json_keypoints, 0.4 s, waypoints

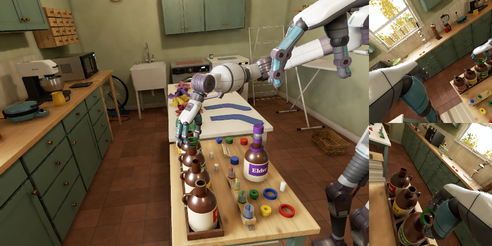R 884 -30 196, -1 0 -100, 77 64 -1, 47, tips 22 23 153, 34 90 155, 9 90 155. L 650 377 550, 0 -1 -100, -100 0 0, 119, tips 22 14 152, 30 -130 154, 6 -130 154. Camera 925 804 664, -2 -91 -42, -100 6 -8
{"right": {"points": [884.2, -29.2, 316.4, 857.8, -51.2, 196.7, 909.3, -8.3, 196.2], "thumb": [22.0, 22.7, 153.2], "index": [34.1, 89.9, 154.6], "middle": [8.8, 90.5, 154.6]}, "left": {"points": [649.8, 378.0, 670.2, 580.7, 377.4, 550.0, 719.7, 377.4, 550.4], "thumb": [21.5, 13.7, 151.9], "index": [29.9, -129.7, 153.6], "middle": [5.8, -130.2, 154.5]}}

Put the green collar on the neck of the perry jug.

{"right": {"points": [882.0, -27.0, 310.6, 862.5, -43.7, 190.4, 902.9, -10.0, 190.7], "thumb": [23.1, 40.6, 150.1], "index": [32.9, 81.3, 153.5], "middle": [8.7, 81.8, 152.2]}, "left": {"points": [650.2, 378.3, 670.1, 581.1, 377.6, 549.9, 720.1, 377.6, 550.3]}}
